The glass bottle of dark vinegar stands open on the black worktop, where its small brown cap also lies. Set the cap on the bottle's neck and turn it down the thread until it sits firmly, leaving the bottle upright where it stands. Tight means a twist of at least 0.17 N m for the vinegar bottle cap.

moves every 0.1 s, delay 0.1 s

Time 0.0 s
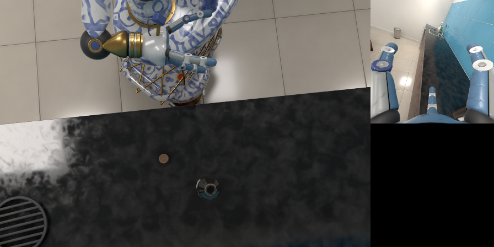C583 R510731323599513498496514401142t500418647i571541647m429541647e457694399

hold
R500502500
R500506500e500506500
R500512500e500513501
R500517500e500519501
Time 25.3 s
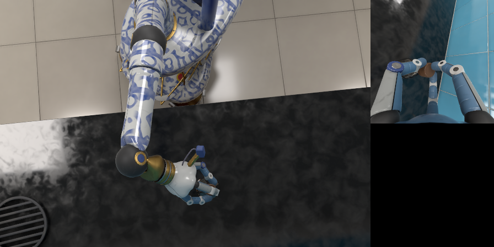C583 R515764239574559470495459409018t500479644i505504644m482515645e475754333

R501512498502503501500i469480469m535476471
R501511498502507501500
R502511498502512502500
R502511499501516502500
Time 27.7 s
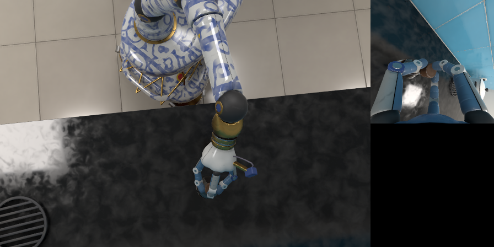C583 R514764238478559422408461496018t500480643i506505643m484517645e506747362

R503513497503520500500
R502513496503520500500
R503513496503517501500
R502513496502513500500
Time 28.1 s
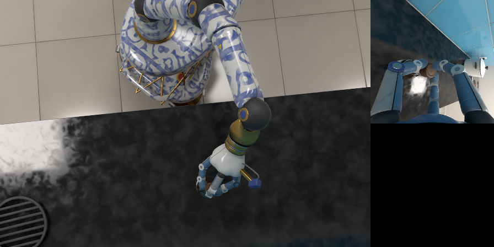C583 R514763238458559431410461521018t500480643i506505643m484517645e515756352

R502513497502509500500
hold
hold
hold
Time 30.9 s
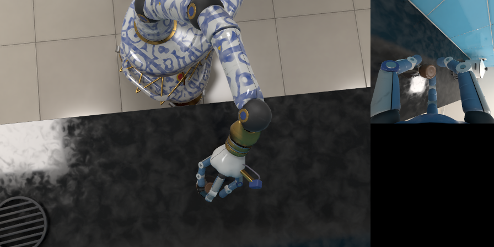C583 R514763238468561427408460507042t500466646i517510647m471517646e511751356

R497499502500482500500
R497499502500481500500
R497499501500481500500
R497498501500481499500
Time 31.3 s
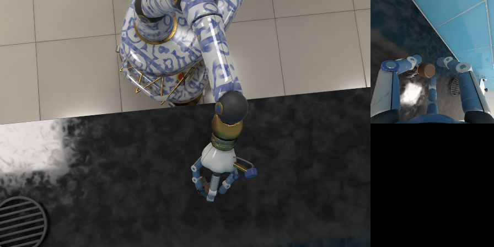C583 R513763238488561421410460482042t500466646i517510647m471517646e500743364

R498499501500482499500
R497500501500482499500
R498500500500481500500
R499500499501481500500
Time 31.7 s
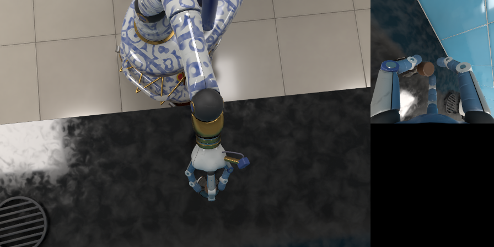C583 R513763238510561421418460459042t500466646i517510647m471517646e490739365

R499499499501481499500
R499499500500481499500
R499500500500481499500
R500500499500481499500
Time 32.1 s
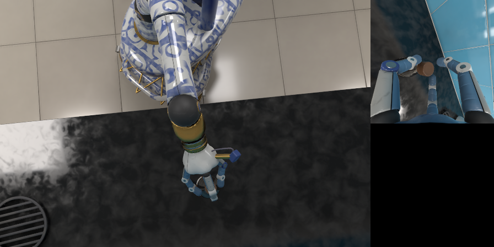C583 R514763238531561427432460438042t500467646i517510647m471517646e484739363

R500500498500481500500
R499500499500481500500
R499500499500481499500
R499501499500481499500
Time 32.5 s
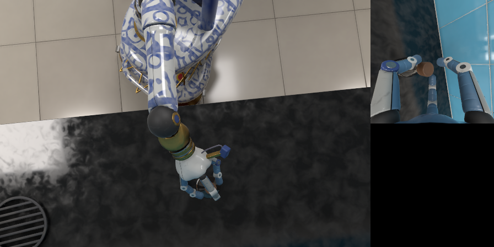C583 R514763238549561438451460422042t500467646i517510647m471517646e481741356

R499501499500481500500
R499501498500481500500
R500501498500481499500
R500501499500481499500
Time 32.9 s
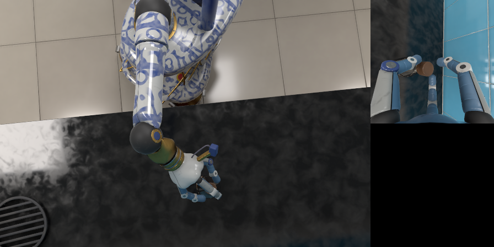C583 R515763238564561454474460412042t500467646i517510647m471517646e478746345

R499501499500482499500
R499501499500485500500
R499501499500489500500
hold
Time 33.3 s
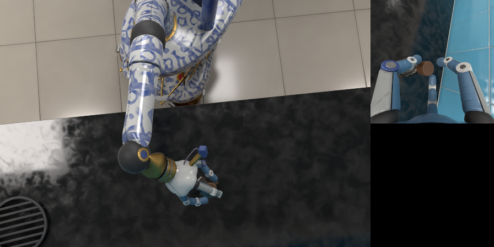C583 R515763238573561469495460408042t500467646i517510647m471517646e475753334

R500500500501498499500
hold
hold
R500500503500498500500t500502500i497499500m502498500
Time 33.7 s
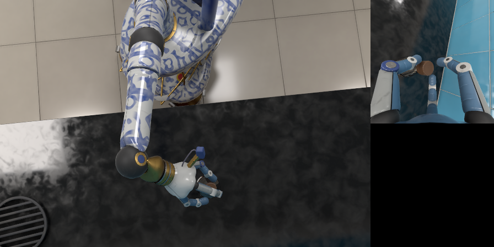C583 R515763238574561470495461408042t500467646i517510647m471517646e474755332

R499500505499496500500t500505500i495498500m504497500
R499500504
Rt500505500i495497500m504498500
Rt500505500i495497500m504498500
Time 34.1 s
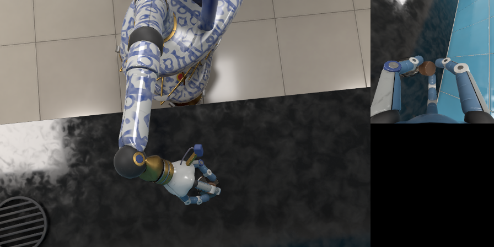C583 R515764240575561472499460408032t500472646i512508647m475515646e474754332

Rt500505500i495497500m504498500
Rt500505500i495497500m504498500
Rt500500501i495497499m499500500
Rt500512495i485491490m515491493
Rt500524488i472484476m530483482
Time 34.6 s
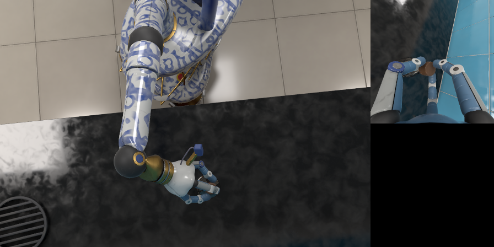C583 R515763240575561472499460408024t500476647i507505647m477513646e474754332

Rt500526486i471483473m532481479
Rt500522489i475486479m528483483
Rt500524486i473485476m530480479
Rt500527484i471483473m533478475
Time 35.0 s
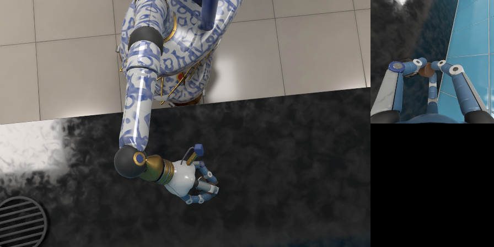C583 R515763240575561472499460408019t500479645i505503645m479514646e474754332

Rt500529482i468482468m536476471
Ri469482469
Rm536475471
Ri470482470
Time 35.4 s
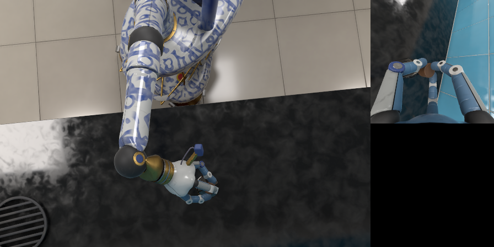C583 R515763240575560472499460408017t500479645i504503644m480514645e474754332

hold
hold
R500503499
R501508499
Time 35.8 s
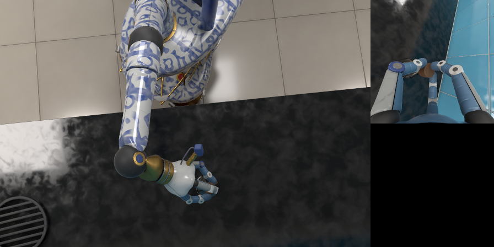C583 R515763240575560472498460408017t500479645i504503644m480514645e474754332

R502511498i470483471m535474471
R502513497501500501500
R502513496i468480467m535476472
hold
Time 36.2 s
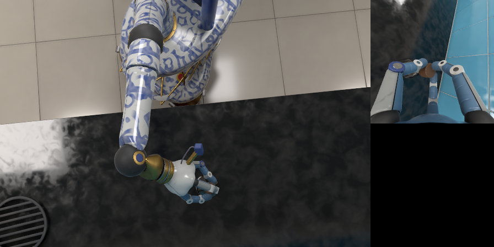C583 R515764240575560472498459409018t500480644i505504644m481515645e474754333

hold
R503512496502501502500
R504512495502503502500
R504512494502507502500
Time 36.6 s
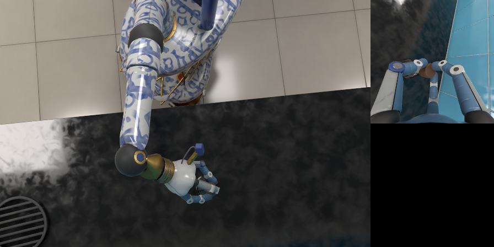C583 R516764239574560469495460409017t500481644i505504644m482516645e474753334

R503512495502512503500
R502512496502516503500
R502512496502518502500
R501512496502519502500
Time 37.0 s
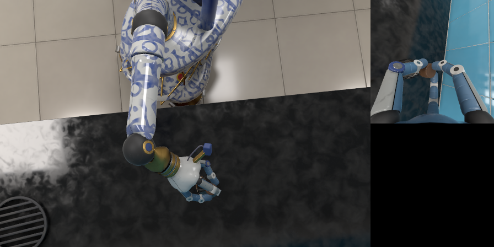C583 R516764239566561456478460411017t500481644i505504644m482516645e477746344

R502512496502520502500
R502512497501520502500
R502512497502519502500
R501513497502519502500
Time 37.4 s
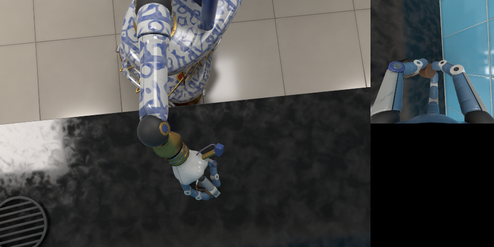C583 R515764239552561440454460420017t500481644i505504644m482516645e480741355

R502513496502519502500
R502513497502519502500
R502513496502519502500
R502514497502520501500
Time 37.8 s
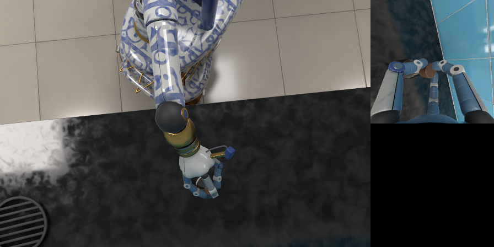C583 R515764238534561428434460436017t500481644i505504644m482516645e483739362

R502513497502520501500
R502513497503519502500
R502514496503519502500
R502514496502517502500
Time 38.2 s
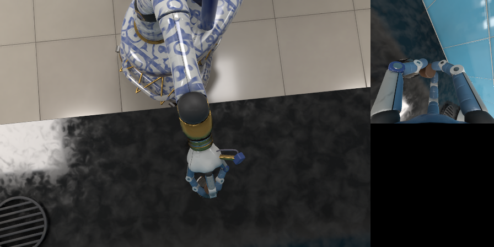C583 R514764238513561422419461456017t500481644i505504643m482516645e488739364

R501514496502514501500
R501514496503509501500
hold
hold
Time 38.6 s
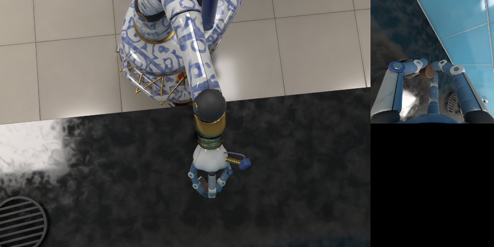C583 R514764238503561421414461467017t500481644i505504643m482516645e492740364

hold
R501516496
R501517496503501501500
R501518496503505501500
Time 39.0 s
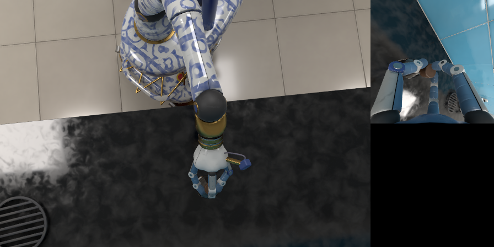C583 R514764238503560420414461467017t500481644i505504643m483516645e492740364

R501518495503508501500
R501518495504510501500
R501517495504512501500
R501518496504513501500
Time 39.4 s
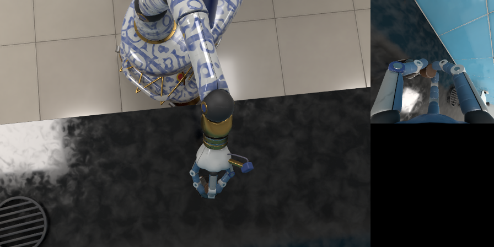C583 R514764238492561421410462479017t500481644i506504643m483517645e497742363

R501518495503512502500
R501518495503512502500
R500518495503513501500
R500517495504511501500
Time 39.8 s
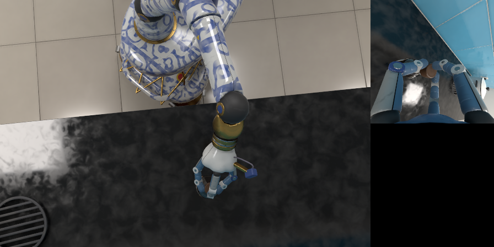C583 R514764238479560423408462495018t500481643i507504643m484518645e504746361

R500517495504509501500
R499517495503506501500
hold
R499517496
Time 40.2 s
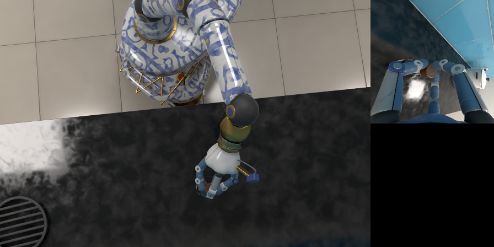C583 R514764238473560425408461502018t500482643i507504643m484518645e507748359

hold
R499517496504502500500
R500517496504505500500
R500518496504509501500
